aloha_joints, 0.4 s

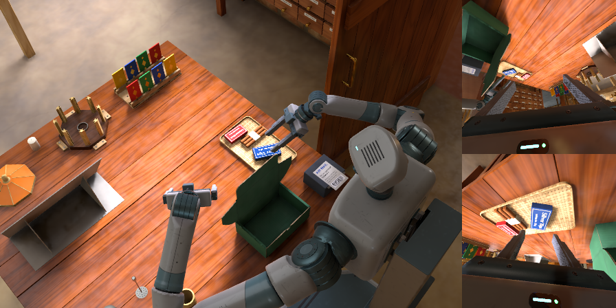R joints 19 46 -29 107 68 -58 -26, 603 -233 87, 40 57 -72, -82 58 0, 73. L joints 54 60 -38 132 77 -77 17, 558 228 355, 46 -46 -76, 71 71 0, 128. Torso joints 808. Base. Camera -173 739 1848, 41 -39 -83, -75 -66 -6
[0.939, 1.053, -0.665, 2.296, 1.352, -1.344, 0.294, 1.00, 0.340, 0.808, -0.503, 1.867, 1.189, -1.019, -0.454, 0.57, 0.808, 0.000, 0.000, 0.000]

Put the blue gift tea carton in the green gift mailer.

[0.938, 1.054, -0.665, 2.296, 1.352, -1.344, 0.294, 1.00, 0.337, 0.797, -0.509, 1.854, 1.175, -1.010, -0.452, 0.57, 0.808, 0.000, 0.000, 0.000]
